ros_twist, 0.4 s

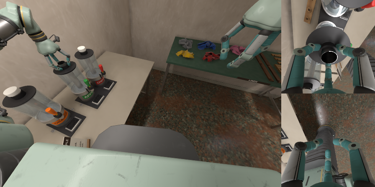R 383 -251 1352, 0 0 -100, -81 -58 0, 32, tips 0 -24 147, 21 12 146, -21 12 146. L 527 530 1163, -1 -6 -100, 52 -85 4, 44, tips 0 31 146, 26 -15 146, -26 -14 146. Base. Camera 99 8 1527, 58 6 -81, 10 -100 0

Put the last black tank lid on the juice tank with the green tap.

right_twist: {linear: {x: -0.001, y: 0.000, z: 0.000}, angular: {x: 0.00, y: 0.00, z: 0.00}}
right_gripper: {position: 0.032}
right_thumb: {thumb_x: 0.000, thumb_y: 0.000, thumb_z: 0.000}
right_index: {index_x: 0.000, index_y: 0.000, index_z: 0.000}
right_middle: {middle_x: 0.000, middle_y: 0.000, middle_z: 0.000}
left_twist: {linear: {x: 0.000, y: -0.005, z: -0.005}, angular: {x: 0.07, y: -0.01, z: 0.00}}
left_gripper: {position: 0.029}
left_thumb: {thumb_x: 0.000, thumb_y: 0.000, thumb_z: 0.000}
left_index: {index_x: 0.000, index_y: 0.000, index_z: 0.000}
left_middle: {middle_x: 0.000, middle_y: 0.000, middle_z: 0.000}
cmd_vel: {linear: {x: 0.000, y: 0.000}, angular: {z: 0.000}}
